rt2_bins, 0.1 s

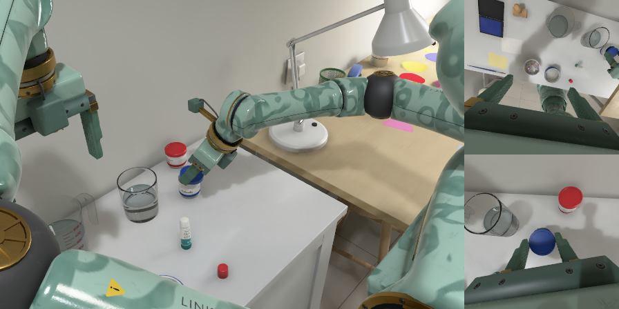R 650 -45 68, 53 18 -83, 32 -95 0, 52. L 540 278 325, 0 0 -100, 0 -100 0, 110. Camera 85 444 676, 54 -59 -60, -73 -68 0

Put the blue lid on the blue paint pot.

0 129 128 127 128 128 128 158 128 128 128 128 128 128 0
